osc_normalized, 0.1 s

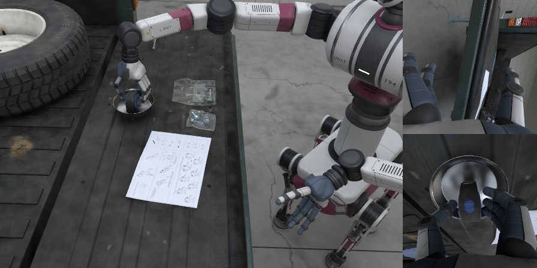R 694 -592 56, 12 9 -99, -58 81 0, 49, tips 0 -34 145, 23 33 146, 0 33 146, -23 33 146. L 651 77 3, 88 -25 -41, 36 -20 91, 126, tips 0 76 145, 23 -96 134, 0 -74 147, -23 -94 136. Camera 1270 353 882, -51 -53 -68, -73 69 2

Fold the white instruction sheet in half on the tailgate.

[0.000, 0.000, 0.000, 0.000, 0.000, 0.000, 0.21, 0.000, 0.000, 0.000, 0.000, 0.000, 0.000, 0.000, 0.000, 0.000, 0.000, 0.000, 0.000, 0.000, 0.000, 0.000, 0.000, 0.000, 0.000, -1.00, 0.000, 0.000, 0.000, 0.000, 0.000, 0.000, 0.000, 0.000, 0.000, 0.000, 0.000, 0.000]
